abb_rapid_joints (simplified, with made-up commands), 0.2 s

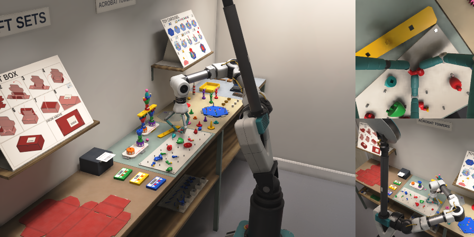R joints 138 56 -119 108 -77 81 34, 557 -226 -10, 2 -1 -100, -97 -24 -2, 20, tips 0 -17 166, 14 8 167, -14 8 167. Torso joints 128. Camera -228 1682 1002, 35 -84 -40, -92 -39 0
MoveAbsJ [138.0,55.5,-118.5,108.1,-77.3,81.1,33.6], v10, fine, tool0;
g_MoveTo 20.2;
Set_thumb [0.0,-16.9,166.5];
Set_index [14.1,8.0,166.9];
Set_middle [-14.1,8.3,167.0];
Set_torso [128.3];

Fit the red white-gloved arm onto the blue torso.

MoveAbsJ [140.6,54.2,-116.5,112.0,-80.8,78.4,37.2], v150, fine, tool0;
g_MoveTo 5.2;
Set_thumb [0.0,-15.5,166.0];
Set_index [11.9,7.3,166.2];
Set_middle [-10.3,6.3,165.5];
